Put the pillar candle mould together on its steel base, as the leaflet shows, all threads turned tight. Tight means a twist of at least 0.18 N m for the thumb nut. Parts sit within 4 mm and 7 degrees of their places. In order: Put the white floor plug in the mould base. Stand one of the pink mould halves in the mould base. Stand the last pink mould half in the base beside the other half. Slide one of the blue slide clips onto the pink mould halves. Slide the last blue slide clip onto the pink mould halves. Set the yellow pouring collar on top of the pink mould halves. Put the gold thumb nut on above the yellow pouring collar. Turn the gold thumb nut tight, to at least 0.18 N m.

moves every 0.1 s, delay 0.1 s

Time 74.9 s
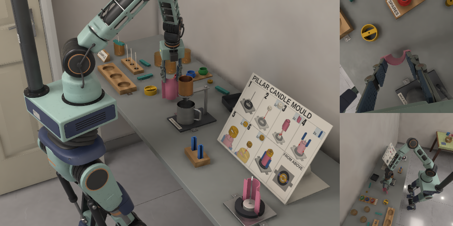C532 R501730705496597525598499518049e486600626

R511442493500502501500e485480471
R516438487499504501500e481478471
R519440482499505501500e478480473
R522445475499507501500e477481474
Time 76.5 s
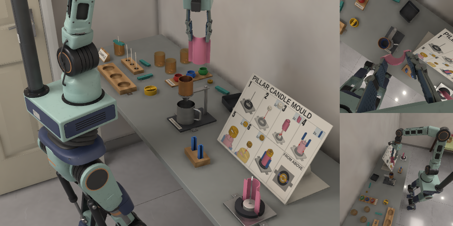C532 R528659638504598521597501474049e442575598

R511491436499510500500e494499494
R509494437499510500500e498501490
R510497436499510500500
R510501435499510500500
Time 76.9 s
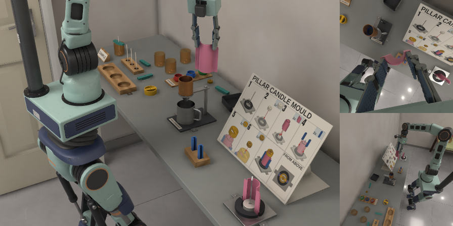C532 R533655610507598520592501460049e440575594

R510505436499509500500
R510509437499509500500
R511512437499510499500
R511517439500510499500
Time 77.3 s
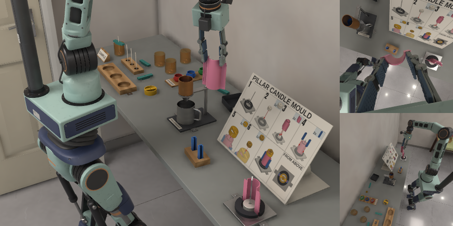C532 R536658582510598519585502448049e444578583

R511521440500509499500e511514466
R512527441500509499500e513517465
R513531444499510499500e514519468
R513535450499510499500
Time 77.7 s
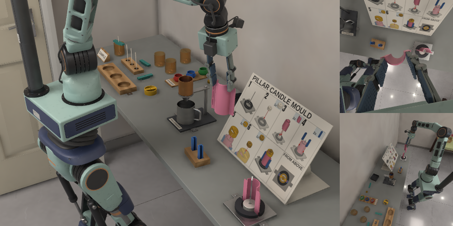C532 R541669556513598518577502436049e450586568

R514540453500510499500
R515545457500510499500
R515550462500510499500
R515553469500509499500
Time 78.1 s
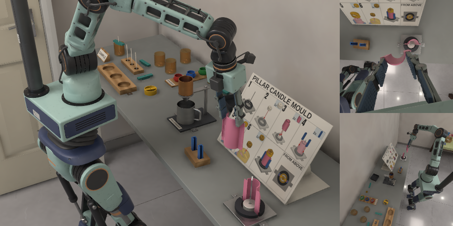C532 R546687536515598516567502426049e458597556

R515557474500510499500
R515558483500510498500
R514558491500509498500e516528484
R511554497500508499500
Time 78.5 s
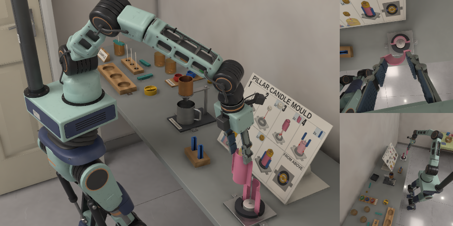C532 R551709527518597515557502418049e464607549

R509544502500507499500
R506529506500505499500
R503518506500503499500
R501508503
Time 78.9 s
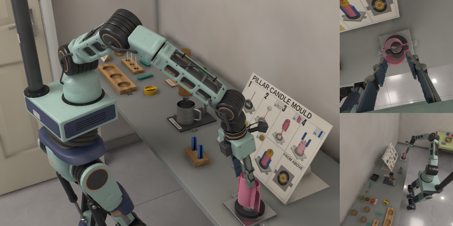C532 R555729527520597513549502413049e470616545

hold
hold
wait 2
R502500500
R503502501
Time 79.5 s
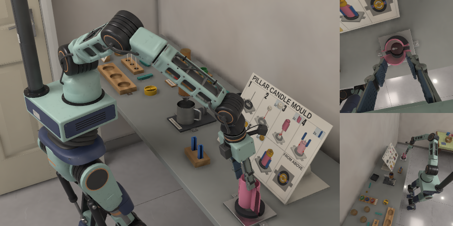C532 R555731528521597513548502412049e470616545

R503504502
R503504503
R504504502499500499500
R504504502
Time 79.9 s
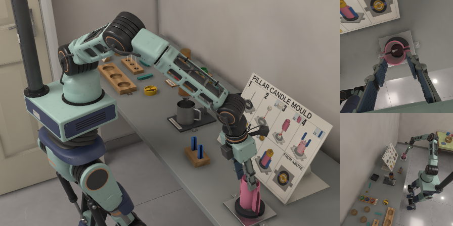C532 R557732528521597513548502412049e472618546

R504503503
R504502502
R502503501
R500504500
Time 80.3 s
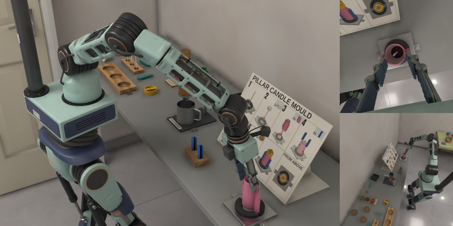C532 R558734529521597512548500412049e473619546

R500505500
R500506500
R500506500
R499506500
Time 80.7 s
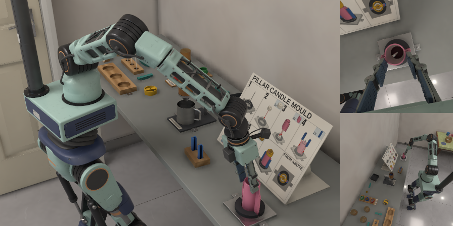C532 R558735529521597512548500412049e473620546

R499505500
hold
hold
R500501499500500501513
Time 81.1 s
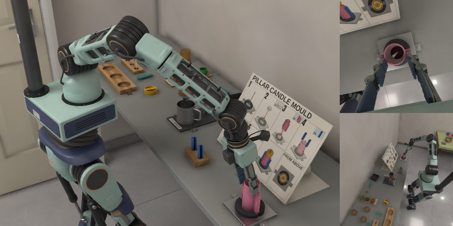C532 R558737529522597512548500412049e474620545

hold
R500501500500500500500
hold
hold
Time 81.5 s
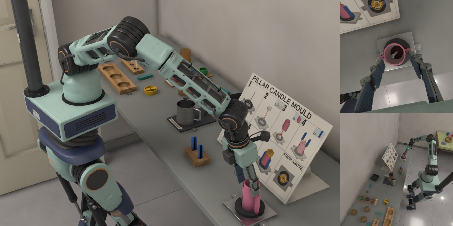C532 R558737529521597512548501412062e474621545

hold
R500494500
R500486500
R498474503499498500500
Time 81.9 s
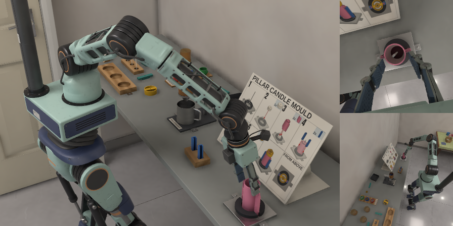C532 R558736529521597512548501412062e474620545

R496465508498496500500
R491463519497491500500
R485470530496485501500
R481483540495480501500
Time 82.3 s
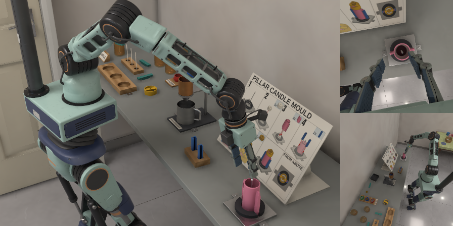C532 R555722535520597511556498417062e469610550

R479494546494477502474e489477517
R478504548493476502500e494482516
R480509548494475502500
R480513550494475502500
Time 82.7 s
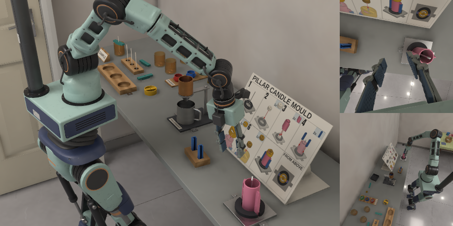C532 R547720554515599508581492441047e465600557

R479516548495475502500
R479516547495475503500
R479516546495475503500
R479515546496476503500
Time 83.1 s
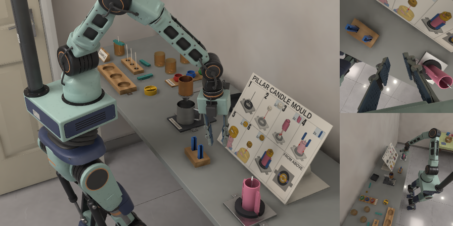C532 R538726575510599504597491476036e467596565

R478515546497476503500
R477514545497476503500
R476512544497476503500e511500516
R478509538497479503500e509501514
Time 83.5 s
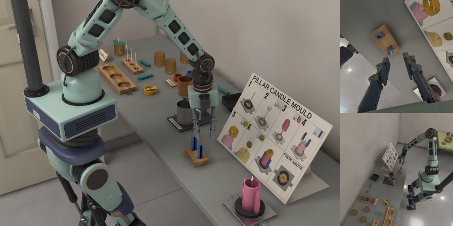C532 R529733595505600501599495513036e472594574

R481507530498483503500
R487505521499488502500
R493504512500493501500
R497502505500497501500
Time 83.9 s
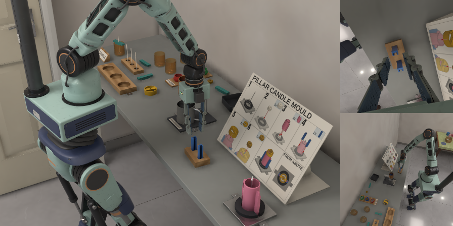C532 R522735607502600499593499537036e476594580

hold
hold
hold
R500506500501500500500
R500512501
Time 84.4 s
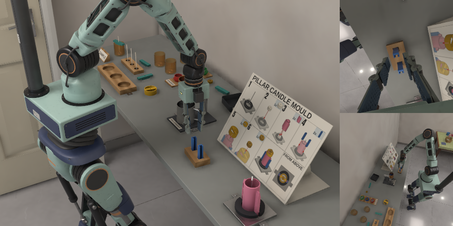C532 R521736608501600499593500537036e476595580

R500519501501501501500
R501523501
R501520500
R500513500
